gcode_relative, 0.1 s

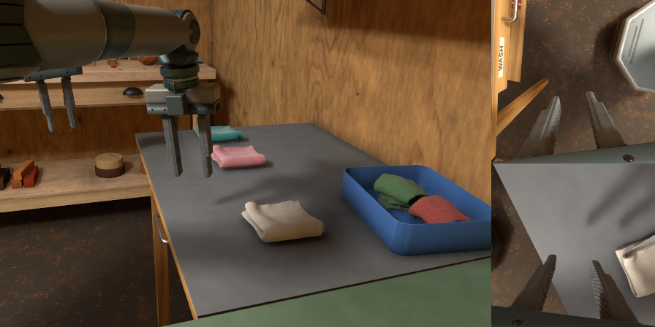R 724 -185 899, 11 0 -99, 85 -52 9, 51. L 472 156 913, 7 2 -100, -95 -32 -7, 38. Base. Camera 566 -939 1203, 31 88 -35, 95 -32 3

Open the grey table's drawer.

T1 G91 G1 X9.0 Y-11.5 Z-1.2 A-0.6 B-0.8 C3.6 S54.7
